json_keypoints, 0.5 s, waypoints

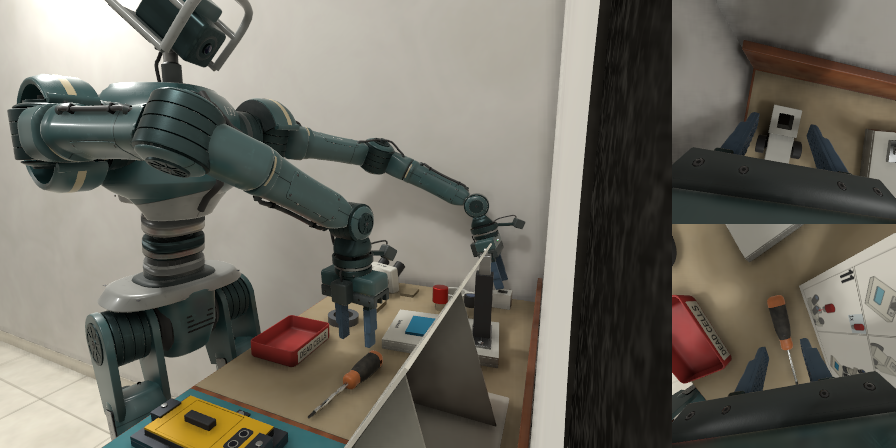R 407 86 94, -1 8 -100, 100 0 -1, 45. L 504 609 69, 33 5 -94, 15 -99 0, 68. Base. Camera 793 -459 418, -61 77 -18, 79 62 -2
{"right": {"points": [407.6, 76.1, 213.3, 374.2, 85.7, 93.9, 439.3, 85.5, 93.4]}, "left": {"points": [463.7, 603.0, 182.4, 510.2, 565.9, 69.3, 496.9, 652.6, 69.4]}, "base": [0.0, 0.0, 0.000]}

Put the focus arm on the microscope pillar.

{"right": {"points": [407.6, 76.1, 213.2, 374.2, 85.7, 93.9, 439.2, 85.5, 93.4]}, "left": {"points": [469.2, 600.1, 130.3, 516.1, 568.8, 17.4, 503.8, 645.5, 17.8]}, "base": [0.0, -0.1, 0.000]}
